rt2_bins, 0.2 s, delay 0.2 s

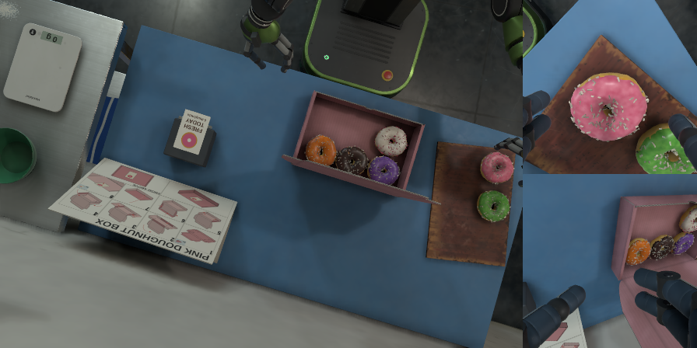R 456 -301 233, 38 40 -83, -17 92 36, 43, tips 0 -30 145, 12 29 147, -12 29 146. L 493 423 81, 4 -4 -100, 71 70 0, 105, tips 0 62 146, 12 -60 147, -12 -60 147. Base. Camera 768 -239 1377, -3 -1 -100, -29 96 0

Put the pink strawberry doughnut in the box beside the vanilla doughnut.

0 128 128 128 128 128 128 169 128 128 128 128 128 128 128 128 128 130 127 115 128 128 128 49 128 127 128 128 129 128 128 129 128 128 128 128
